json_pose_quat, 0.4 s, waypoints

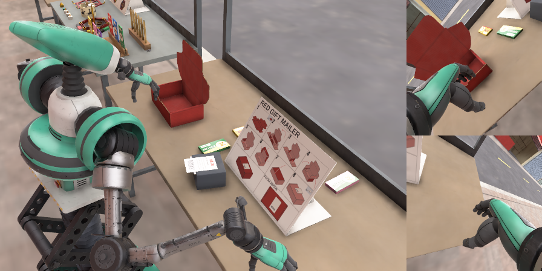R 225 -663 127, 0 0 -100, 73 -69 0, 78, tips 15 0 124, 21 93 126, 4 93 125, -13 94 122, -28 95 107. L 443 260 138, 1 0 -100, -89 45 -1, 73, tips 15 -3 124, 21 -91 126, 4 -91 125, -13 -91 121, -28 -92 108. Base. Camera -353 -1069 1111, 51 61 -61, 76 -65 0
{"right": {"position": [0.225, -0.663, 0.127], "rotation": [0.001, 0.919, 0.395, -0.002], "gripper": 0.078, "thumb": [0.015, 0.000, 0.124], "index": [0.021, 0.093, 0.126], "middle": [0.004, 0.093, 0.125], "ring": [-0.013, 0.094, 0.122], "little": [-0.028, 0.095, 0.107]}, "left": {"position": [0.443, 0.260, 0.138], "rotation": [0.005, -0.524, 0.852, -0.003], "gripper": 0.073, "thumb": [0.015, -0.003, 0.124], "index": [0.021, -0.091, 0.126], "middle": [0.004, -0.091, 0.125], "ring": [-0.013, -0.091, 0.121], "little": [-0.028, -0.092, 0.108]}, "base": [0.000, 0.000, 0.000]}

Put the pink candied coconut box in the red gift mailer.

{"right": {"position": [0.225, -0.662, 0.128], "thumb": [0.015, 0.000, 0.125], "ring": [-0.013, 0.094, 0.121]}, "left": {"position": [0.443, 0.261, 0.138], "index": [0.021, -0.090, 0.126], "middle": [0.004, -0.090, 0.125], "ring": [-0.012, -0.091, 0.121], "little": [-0.028, -0.093, 0.108]}, "base": [-0.012, -0.065, 0.036]}
